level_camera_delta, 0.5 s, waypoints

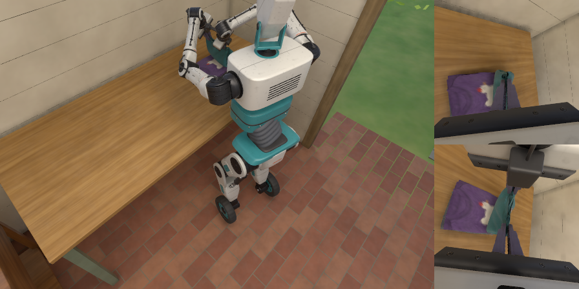R 57 847 1369, 6 75 66, 56 -57 60, 6. L -29 849 1456, 25 80 55, 55 -58 60, 5. Base. Camera 1053, 2 79 61, 100 -2 0

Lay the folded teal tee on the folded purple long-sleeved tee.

R449584445497500502501 L450583444496500502495 B500500500
